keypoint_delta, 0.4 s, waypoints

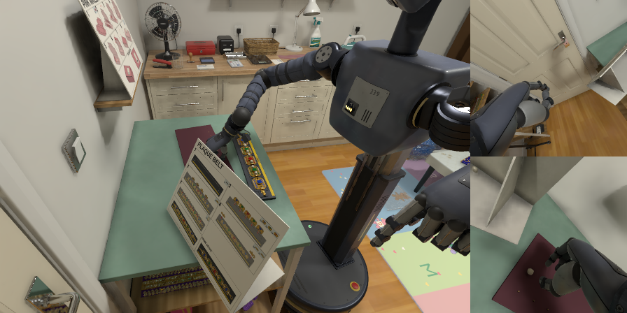R -60 649 778, -2 100 6, -93 0 -36, 11, tips 15 28 124, 15 66 126, 7 43 74, -10 40 66, -21 39 60. L 275 305 207, 0 100 0, 93 0 37, 0, tips 33 -78 94, 28 -110 121, 5 -40 64, -10 -38 59, -22 -37 55. Base. Camera 718, 2 62 78, 100 -3 0

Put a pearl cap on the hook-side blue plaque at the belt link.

R512512462476485561484486566t500500500i500500500m500500500r500500500l500501500 L500500500t500500500i500501500m500500500r500500500l500500501 B500500500
